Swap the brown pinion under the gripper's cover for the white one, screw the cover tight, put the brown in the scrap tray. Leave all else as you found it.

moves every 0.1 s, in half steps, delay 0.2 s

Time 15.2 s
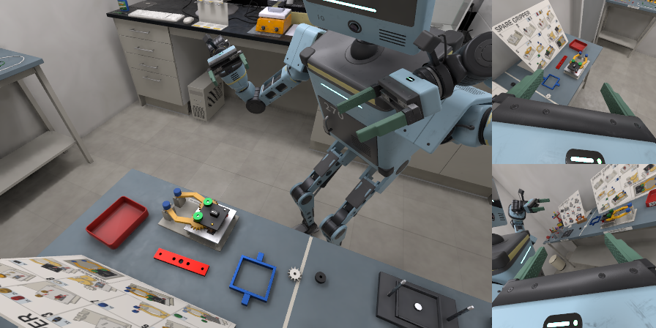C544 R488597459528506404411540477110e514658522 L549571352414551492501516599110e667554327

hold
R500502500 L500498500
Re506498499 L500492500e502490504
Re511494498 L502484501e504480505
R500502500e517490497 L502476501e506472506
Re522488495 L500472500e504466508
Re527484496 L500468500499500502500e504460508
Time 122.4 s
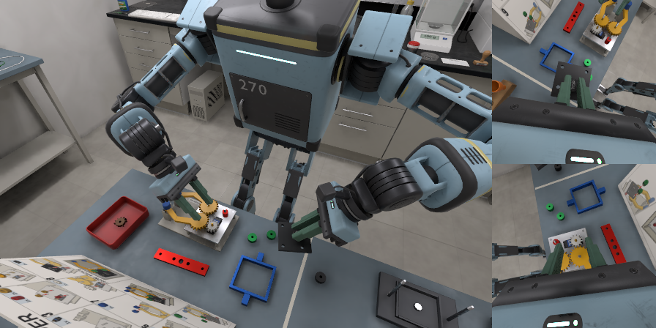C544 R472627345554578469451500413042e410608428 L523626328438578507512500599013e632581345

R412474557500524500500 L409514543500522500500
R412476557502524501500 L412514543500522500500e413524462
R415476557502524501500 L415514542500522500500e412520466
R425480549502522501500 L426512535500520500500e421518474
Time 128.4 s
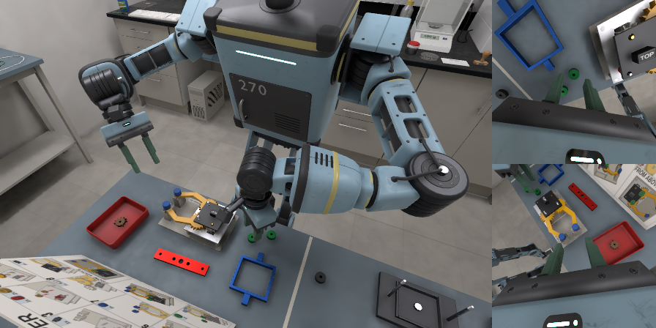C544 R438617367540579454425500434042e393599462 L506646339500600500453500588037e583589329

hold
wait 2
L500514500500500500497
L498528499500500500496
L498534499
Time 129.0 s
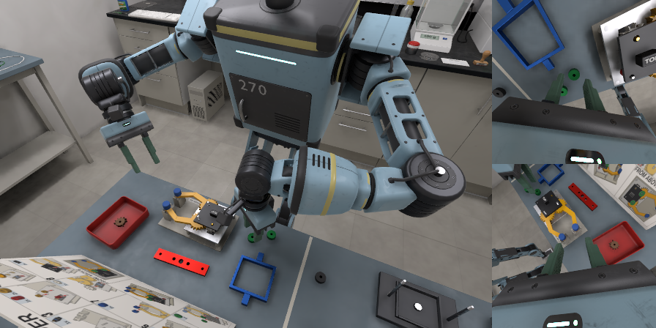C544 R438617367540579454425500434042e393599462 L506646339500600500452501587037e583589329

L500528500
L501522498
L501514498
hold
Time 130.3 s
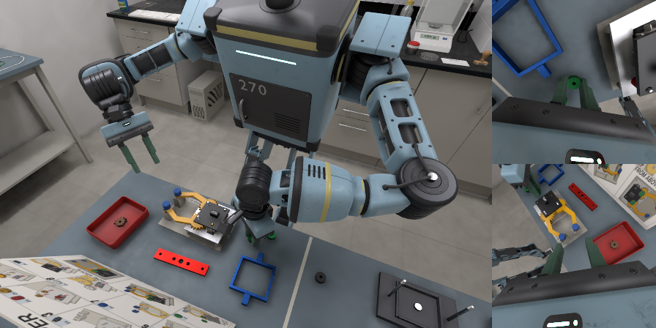C544 R438617367540579454425500434042e393599462 L506654338501600500452501587022e583593330

L499438502500468500500
L499438502500466500500
L492440502500466500500
L485450505502466501500
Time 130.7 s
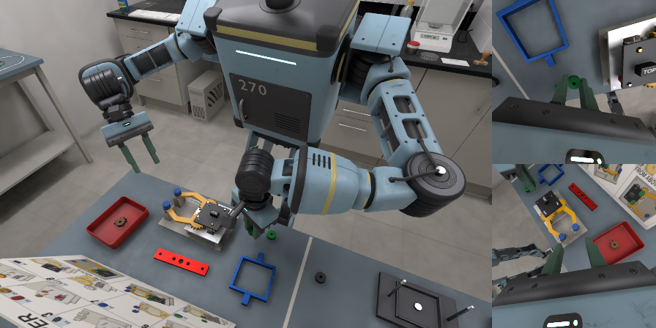C544 R438617367540579454425500434042e393599462 L506642339500600499433501574022e583587328

L474460507500464500500
L466468509500464500500
L455480514501466498500
L450488515500466500500
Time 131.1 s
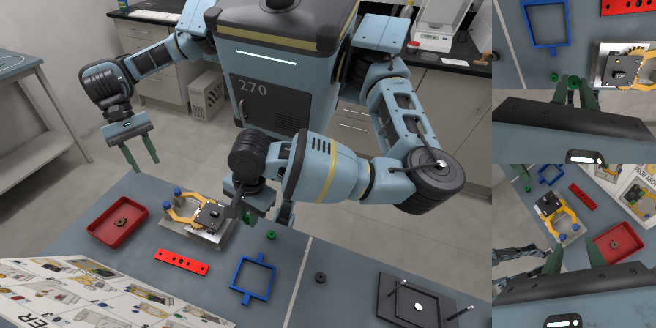C544 R438617367540579454425500434042e393599462 L501633340500600500416500554022e577584328

L441496517500466500500
L439500517500466500500
L437502519500466500500
L437502519499466502500
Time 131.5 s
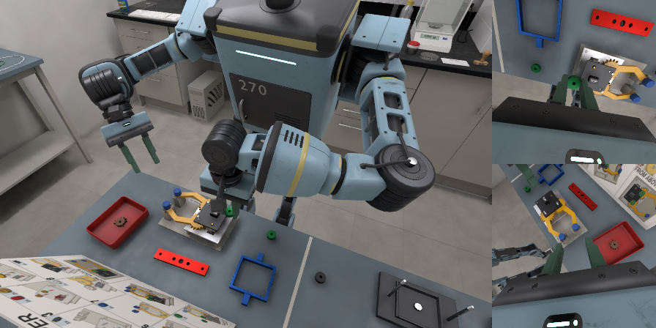C544 R438617367540579454425500434042e393599462 L488631344501600500405501530022e564584329

L439504517499466502500
L442506515499466502500
L455510514500472500500
L470514509500478500500
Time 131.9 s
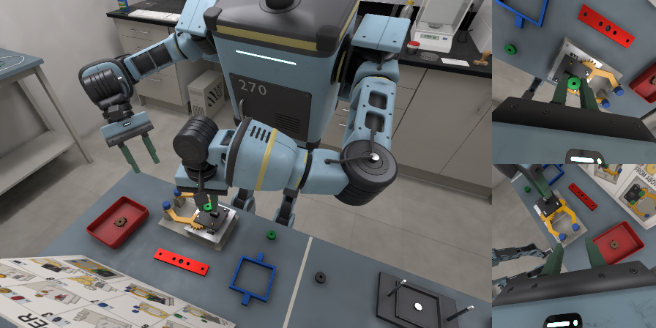C544 R438617367540579454425500434042e393599462 L477632347500600500400500508022e554585332

L485516505499484502500
L494512501499490502500
L500506500
L500502500
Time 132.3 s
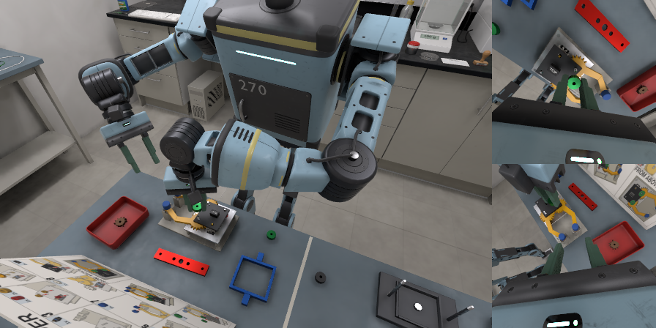C544 R438617367540579454425500434042e393599462 L471635349500600499400500491022e547587336

hold
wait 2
L500504488
L502508479
L502510482
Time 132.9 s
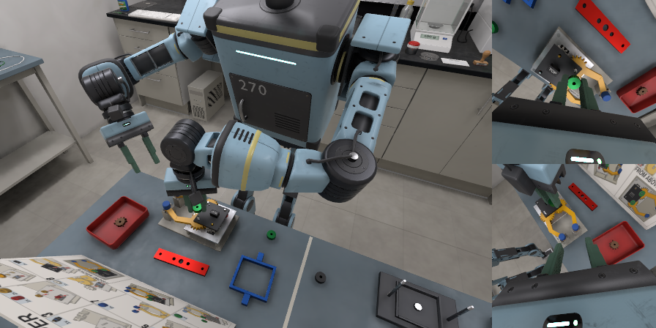C544 R438617367540579454425500434042e393599462 L471635348500600499400500491022e547587336

L501512491
L499510497
L500508500
hold
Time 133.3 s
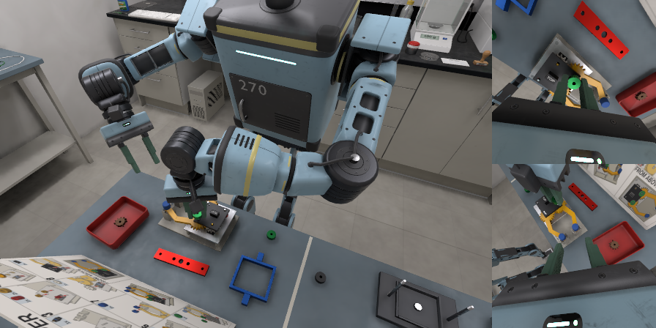C544 R438617367540579454425500434042e393599462 L471638345500600500400500491022e548587335

hold
hold
L500504500
L500508500500506500500
L500508500500544500500
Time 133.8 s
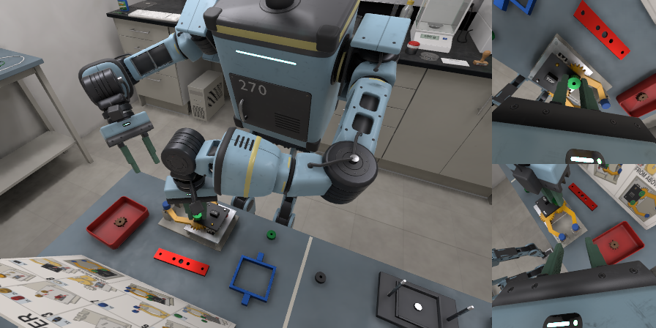C544 R438617367540579454425500434042e393599462 L471639345500600499400500491022e548588336

L500502500500586500500
L500504500500604500500
L500504500500608500500
L500502500500608500500
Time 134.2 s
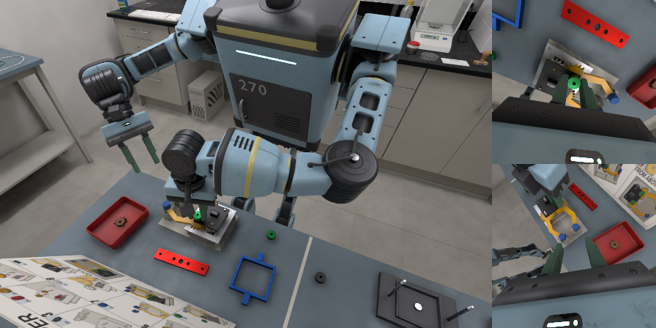C544 R438617367540579454425500434042e393599462 L471639346500600500403500524022e548587335

L500502500500608500500
L500502500500608500500
L500502500498608499500
L500502500498608499500
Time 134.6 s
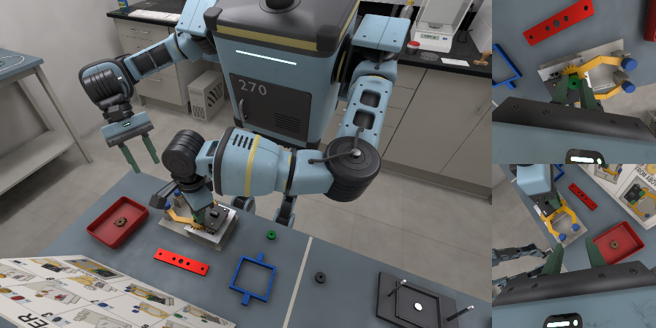C544 R438617367540579454425500434042e393599462 L471639345500600500459500591022e548584334

L500502500500608500500
L500502500500606500500
L500502500498608499500
L500502500500608500500
